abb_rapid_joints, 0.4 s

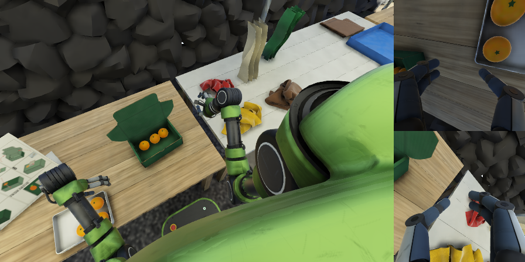R joints 21 -1 123 29 -106 17, 556 -305 1021, 83 -2 -55, 43 -60 68, 34, tips 0 -26 146, 12 25 146, -12 25 147. L joints 13 -4 117 -20 -105 -107, 424 286 909, 5 -34 -94, 0 94 -34, 74, tips 0 46 145, 12 -45 146, -12 -45 146. Torso joints 680. Base. Head -29 60. Camera 91 -32 1669, 43 -24 -87, -48 -88 0
T_ROB_R: MoveAbsJ [20.7,-1.4,122.8,29.2,-105.6,17.4], vmax, fine, tool0;
T_ROB_R: g_MoveTo 34.3;
T_ROB_R: Set_thumb [0.0,-26.2,145.5];
T_ROB_R: Set_index [11.5,25.2,146.4];
T_ROB_R: Set_middle [-11.5,25.3,146.8];
T_ROB_L: MoveAbsJ [12.7,-4.4,117.1,-19.7,-105.0,-107.4], vmax, fine, tool0;
T_ROB_L: g_MoveTo 73.5;
T_ROB_L: Set_thumb [0.0,45.9,145.1];
T_ROB_L: Set_index [11.5,-44.6,146.3];
T_ROB_L: Set_middle [-11.5,-44.9,146.5];
Set_torso [680.3];
Set_base [0.0,0.0,0.0];
Set_head [-28.6,60.3];

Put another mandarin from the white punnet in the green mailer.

T_ROB_R: MoveAbsJ [20.7,-1.3,122.7,29.1,-105.6,17.5], vmax, fine, tool0;
T_ROB_R: g_MoveTo 34.6;
T_ROB_R: Set_thumb [0.0,-26.5,145.6];
T_ROB_R: Set_index [11.5,25.5,146.9];
T_ROB_R: Set_middle [-11.5,25.2,146.9];
T_ROB_L: MoveAbsJ [27.9,-5.1,117.2,-16.3,-106.6,-111.3], vmax, fine, tool0;
T_ROB_L: g_MoveTo 73.9;
T_ROB_L: Set_thumb [0.0,45.7,145.1];
T_ROB_L: Set_index [11.5,-44.4,146.3];
T_ROB_L: Set_middle [-11.5,-44.8,146.5];
Set_base [0.0,-0.1,0.0];
